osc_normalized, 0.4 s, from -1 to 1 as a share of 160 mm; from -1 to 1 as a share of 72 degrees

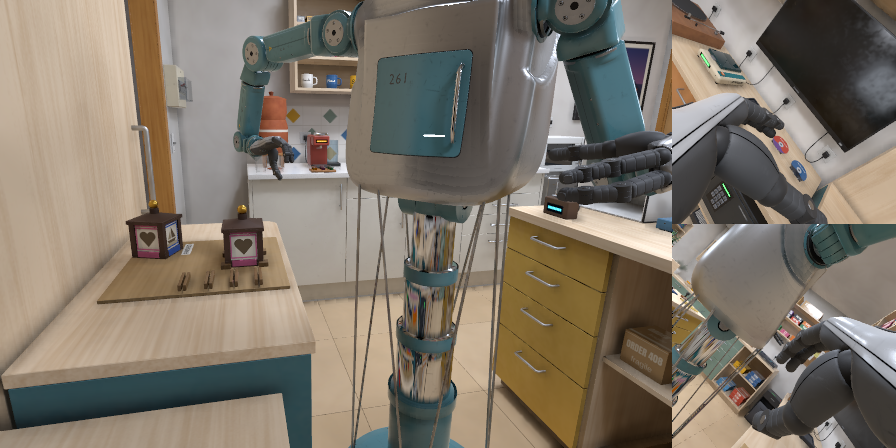R 36 -459 240, 17 69 -71, 16 69 71, 60, tips 15 9 124, 24 84 125, 7 84 125. L 328 307 326, 29 -95 -15, -94 -31 16, 96, tips 15 12 123, 21 -106 124, 4 -106 125. Base. Camera 834 395 375, -75 -62 -25, -64 77 1

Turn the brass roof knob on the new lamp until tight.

done
